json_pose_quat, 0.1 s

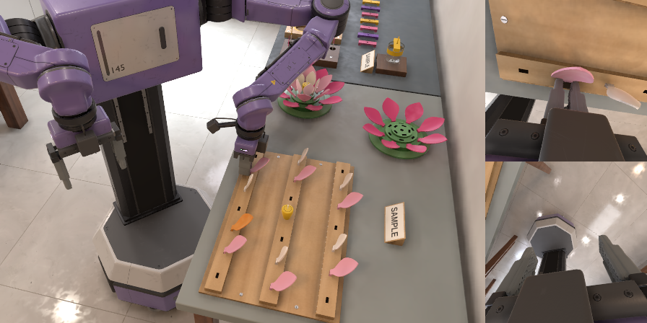R 421 -212 234, 0 0 -100, 0 -100 0, 94. L 386 146 26, -5 -5 -100, 71 -70 0, 11. Base. Camera 1067 -276 840, -61 37 -70, 51 86 1
{"right": {"position": [0.421, -0.212, 0.234], "rotation": [0.000, -1.000, 0.000, 0.000], "gripper": 0.094}, "left": {"position": [0.386, 0.146, 0.026], "rotation": [0.013, 0.922, 0.386, -0.031], "gripper": 0.011}, "base": [0.000, 0.000, 0.000]}

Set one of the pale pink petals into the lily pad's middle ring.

{"left": {"position": [0.386, 0.146, 0.031], "gripper": 0.007}}
